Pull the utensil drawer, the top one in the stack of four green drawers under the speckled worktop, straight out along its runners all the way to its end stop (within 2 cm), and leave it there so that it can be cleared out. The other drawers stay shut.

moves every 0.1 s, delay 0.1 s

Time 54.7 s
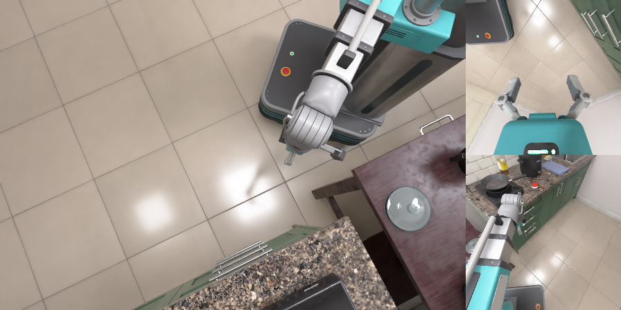C580 R538713293500600500467500406070e549664316

hold
R496500497498499500500
R489500492495497500500
R481499485490494499500
R475498478486492499500
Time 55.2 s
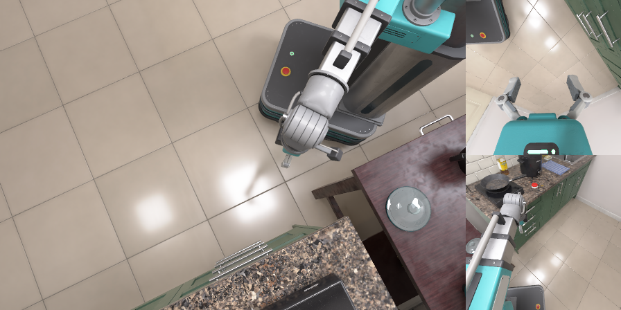C580 R534713291501600495470495405070e547664315

R472496476485491499500
R471494475484491500500
R472493477484491500500
R474491477484490499500
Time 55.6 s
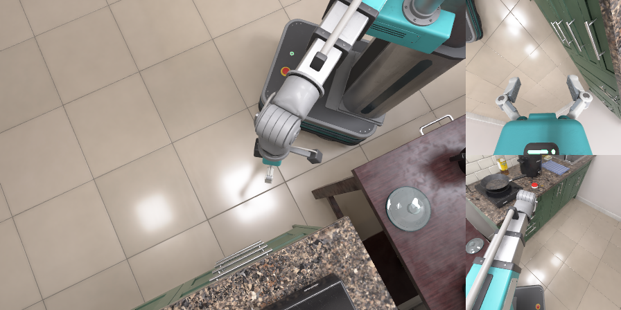C580 R524711282504597475481476405070e535664315

R474490478484490499500
R474488478483491499500
R476486479483491499500
R477485481484491500500
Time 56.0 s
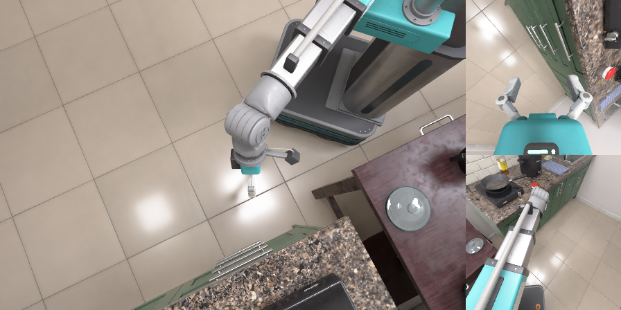C580 R511706271511586451495451413070e522664315

R478485483484491500500
R478483483484491499500
R478482485484491499500
R479481486484490499500
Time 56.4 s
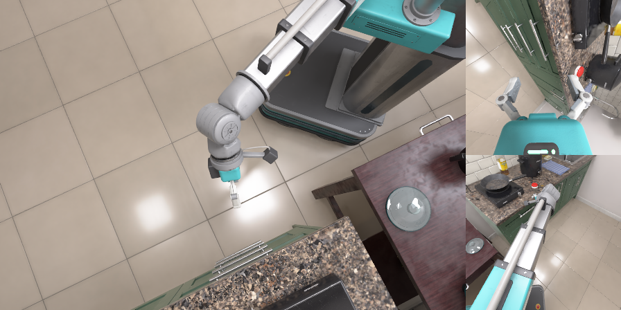C580 R501700263520572434506432427070e510664314

R480480488484490499500
R480479489484491499500
R481479492484492499500
R483480494486492499500
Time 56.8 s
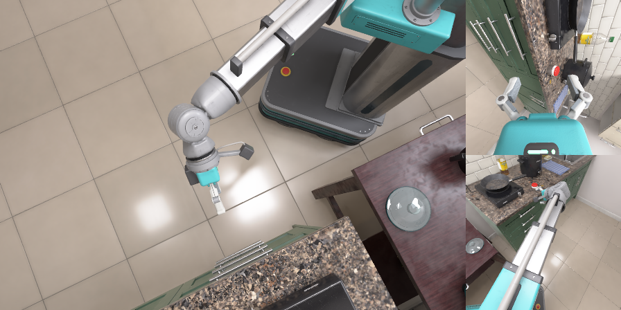C580 R492691258530555422514417447070e496664314

R486484496489493499500
R490487497491495499500
R494491498494497500500
hold
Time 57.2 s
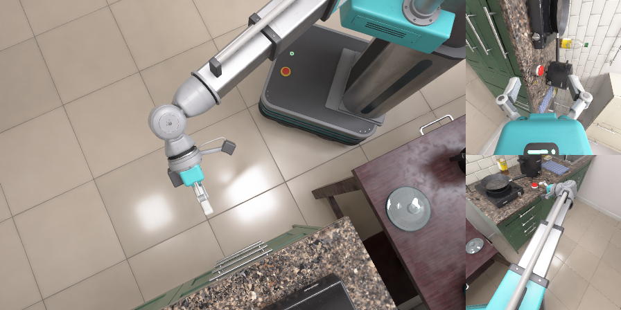C580 R487685257538542418517409462070e487664314

hold
hold
hold
R500502500
R500506500e500506500
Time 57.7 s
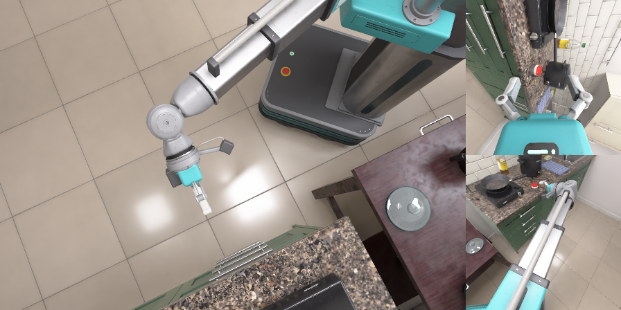C580 R486684257538541417518409463070e486664314

R500510500e500510500
R500513500e500513500
R500516500e500517500
R500520500e500519500
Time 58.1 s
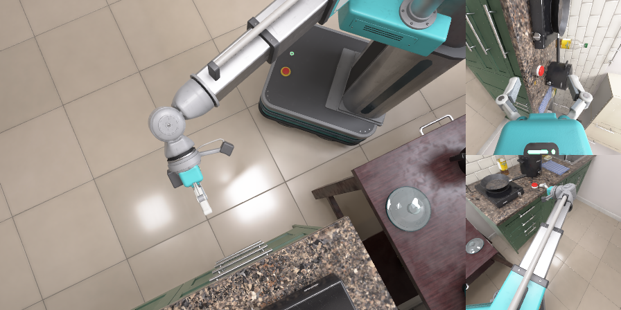C580 R486689257538541417518409463070e486668314

R500524500e500521499
R500527500e500522499
R500528500e500522499
R500526500499500499500e500522499
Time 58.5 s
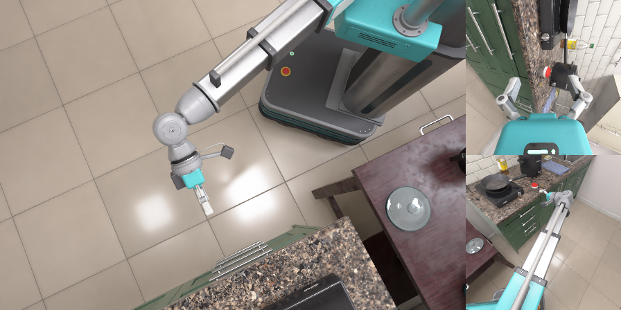C580 R486699257538542418518409462070e486677314

R500526500e500522500
R500525500e500522500
R500525500e500522500
R500525500e500522500
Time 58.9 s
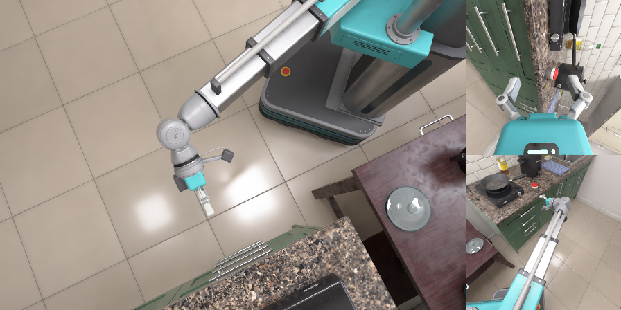C580 R486709256538543418518410461070e486687313

R500526500e500522500
R500526501e500522500
R500525501e500522500
R500525500e500522500
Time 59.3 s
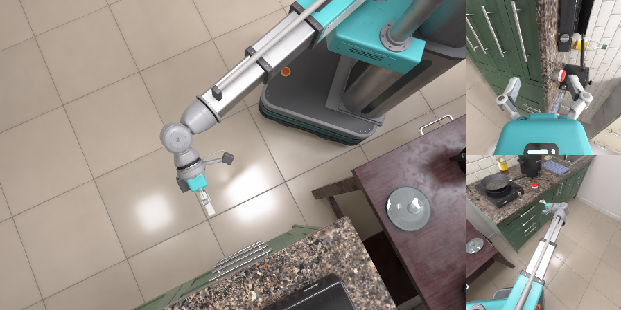C580 R486720257538543418518410461070e486697314

R500526500e500522499
R500526500e500522499
R500524500e500522500
R500525500e500522500
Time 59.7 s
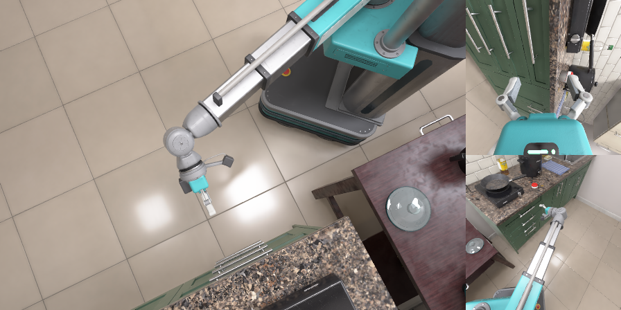C580 R486729257538543418518410461070e486707314

R500525500e500522500
R500525500e500522500
R500525500e500522500
R500526500e500522500
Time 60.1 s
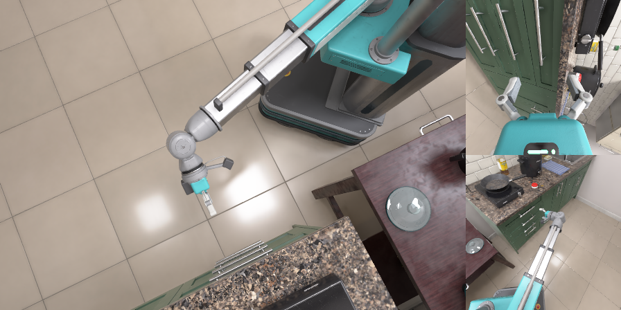C580 R486738257538543418518410461070e486717314

R500525500e500522500
R500525500e500522500
R500525500e500522500
R500525500e500522500
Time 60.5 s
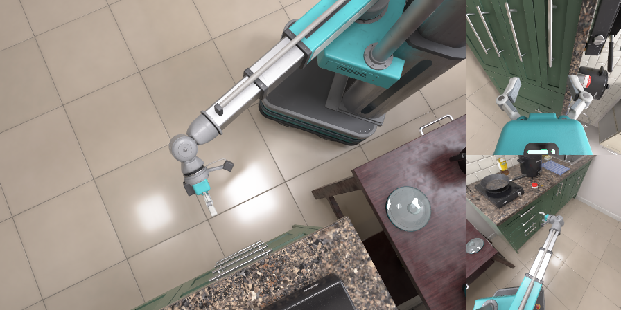C580 R486748257538543418518410461070e486727314

R500525500e500522500
R500526500e500522500
R500526500e500522500
R500525500e500522500
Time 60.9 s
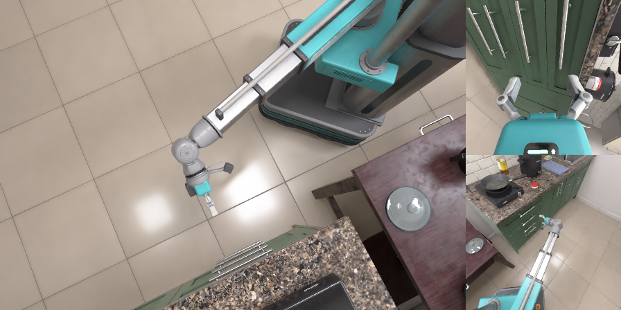C580 R486760256538543418518410461070e486737313

R500522500e500522501
R500519501e499522502
R500515501e500517501
R500509500e500510500
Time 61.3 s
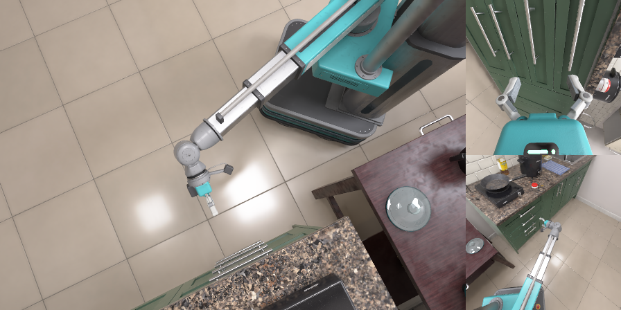C580 R486768257538541417518409463070e486747314

R500504500e500504499
hold
R500500500
hold
hold
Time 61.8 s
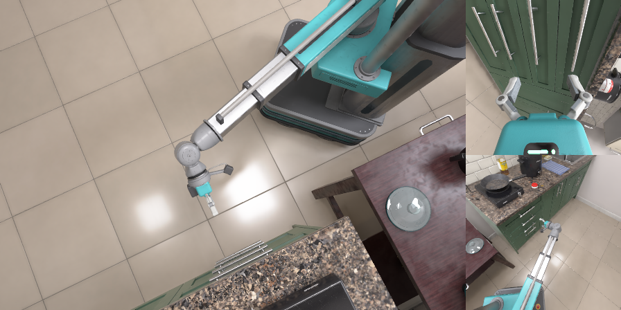C580 R486770257539541417518409463070e486750314

R505497491498500499472
R511494480496500498500
R516491470495500498500
R519489464494500497500
R520489461494500497500
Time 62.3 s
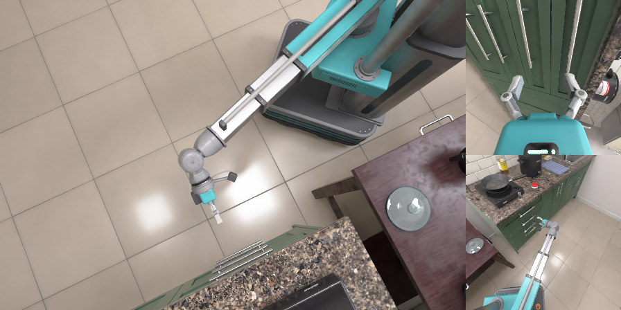C580 R491768249539536416516407467058e489750308

R520490461494499497500
R519492463496499498500
R518495465497500499500
R517497468
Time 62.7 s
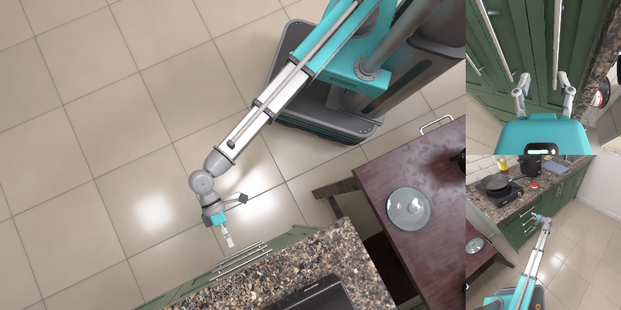C580 R499764232541528414512404474042e495750293

R514498472
R510499478
R508499483
R506499489
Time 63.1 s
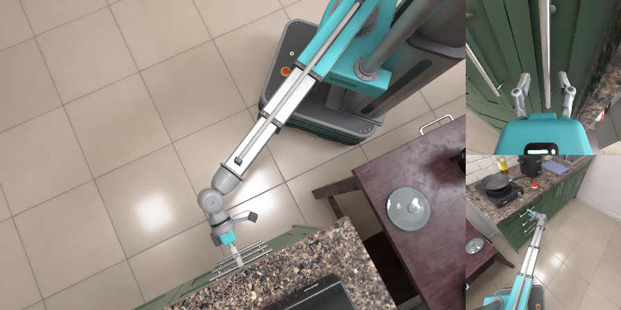C580 R505763219541527413512404476042e500750282

R504499492
hold
hold
R500500500500500500460
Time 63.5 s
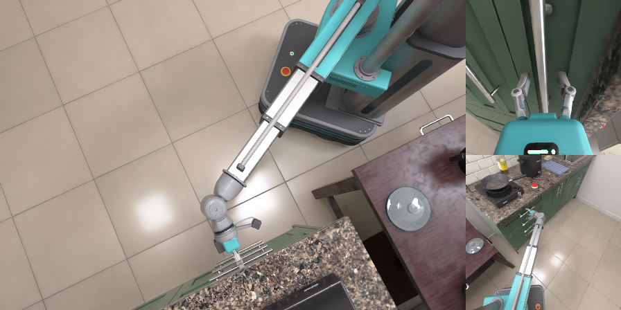C580 R507763216541527413512404476042e501750279

R500500500500500500460
R500500500500500500460
hold
hold
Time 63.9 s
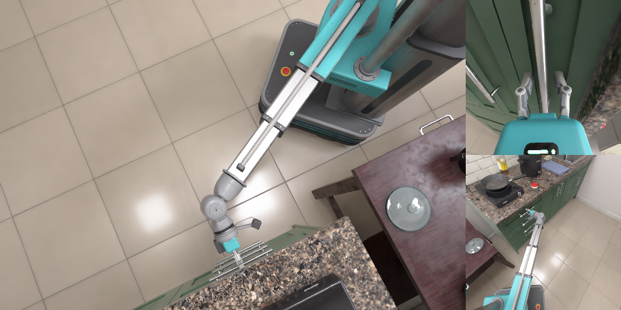C580 R507763216541527413512404476029e501750279

hold
hold
hold
hold
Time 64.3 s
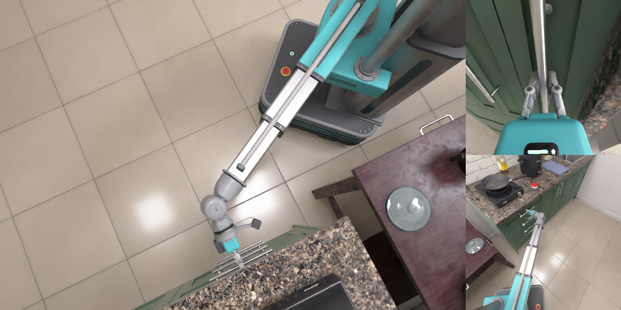C580 R507763216541527413512404476011e501750279

hold
R498499505
R495499512
R490499521
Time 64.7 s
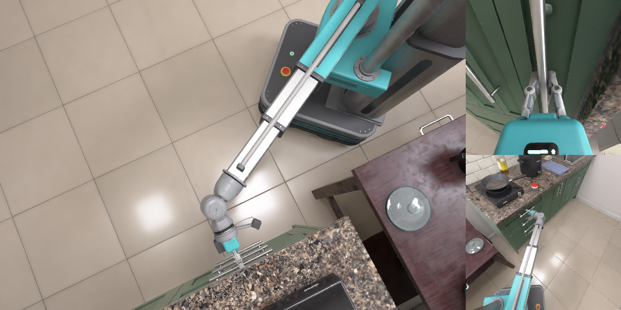C580 R507763216541527413512404476011e501750279

R485499531
R481499540
R479500544
R477500548
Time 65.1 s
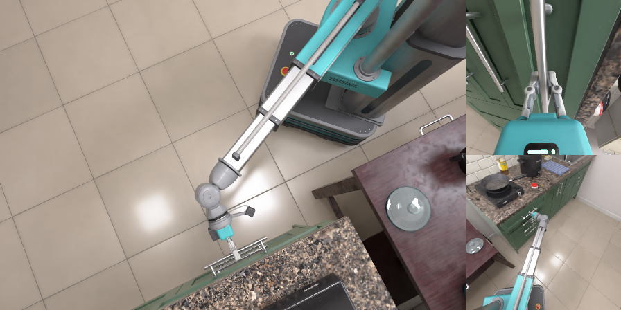C580 R503763224541527413512404476011e497750289

R476500550
R476500551
R476500550
R476500549
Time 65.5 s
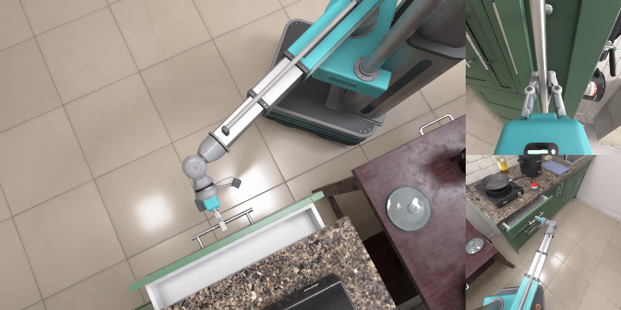C580 R493763245542527413512404476011e489750308

R476500550
R476500550
R476500550
R476500549
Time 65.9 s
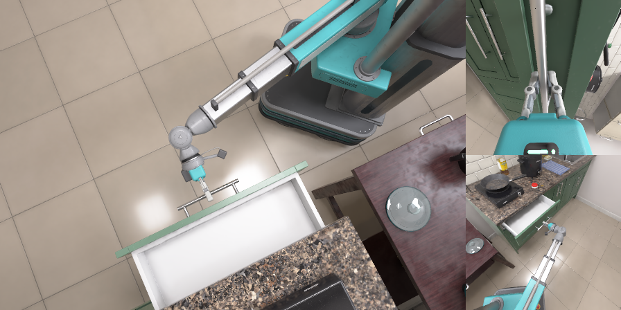C580 R482763269542527413512404476011e481750327

R476500550
R476500549
R476500549
R477500546
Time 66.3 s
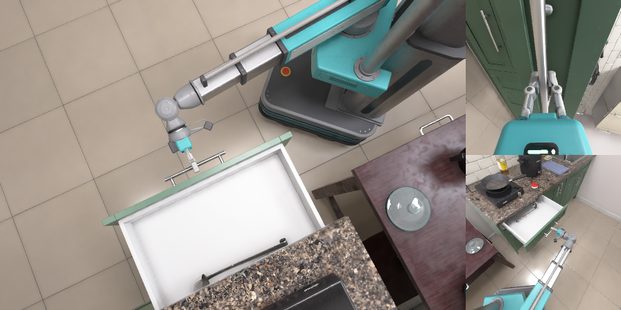C580 R472763291542527413512404476011e472750346

R479500542
R482500536
R485500531
R488500524
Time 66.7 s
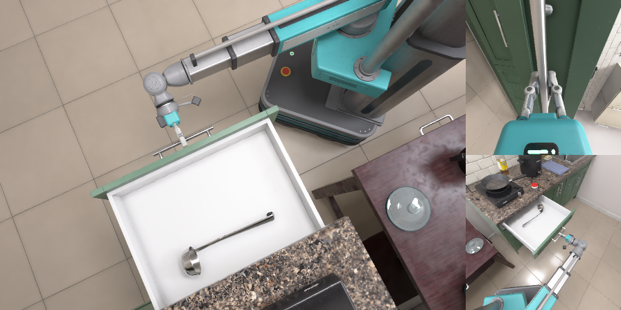C580 R463763309542527413512404476011e465750362

R490500519
R493500513
R495500510
R497500505
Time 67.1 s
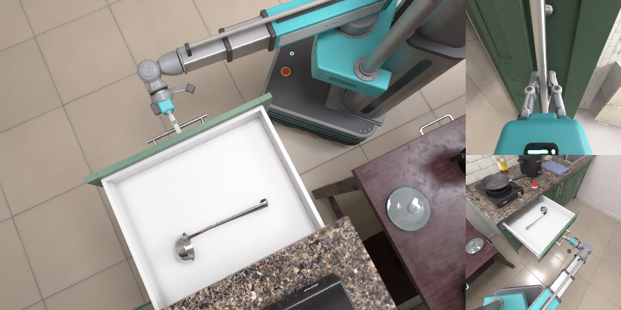C580 R459763317542527413512404476011e461750369

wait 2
R499500500
R498500502
R497500504
R496500506
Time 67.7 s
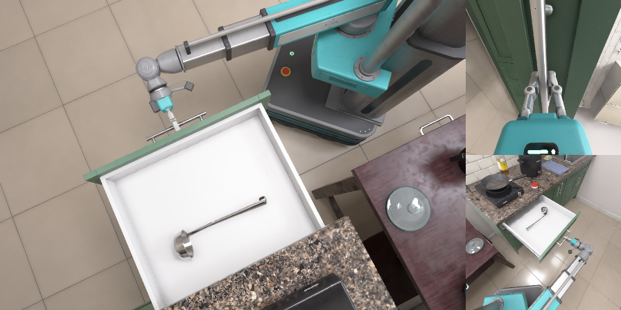C580 R458763319542527413512404476011e461750371

R496500506
R496500506
R496500506
R496500506
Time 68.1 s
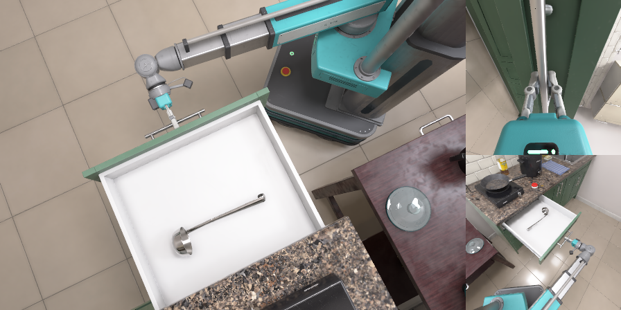C580 R457763322542527413512404476011e460750372

R496500506
R496500506
R496500507
R500500500
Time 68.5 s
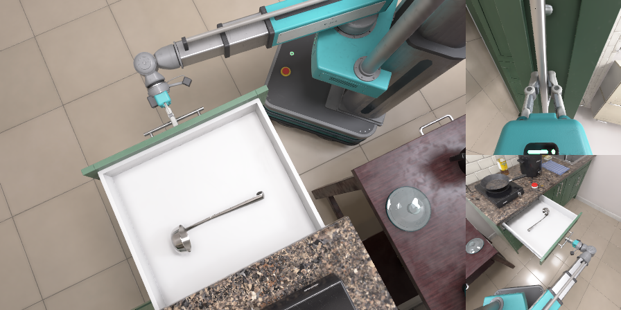C580 R456763323542527413512404476011e459750374

hold
hold
hold
hold
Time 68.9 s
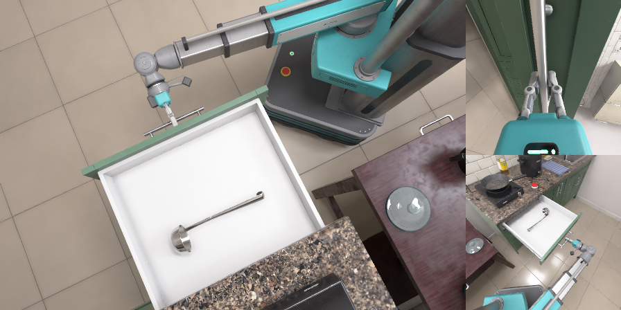C580 R456763323542527413512404476011e459750374

hold
R499500500500501500519
hold
hold
hold
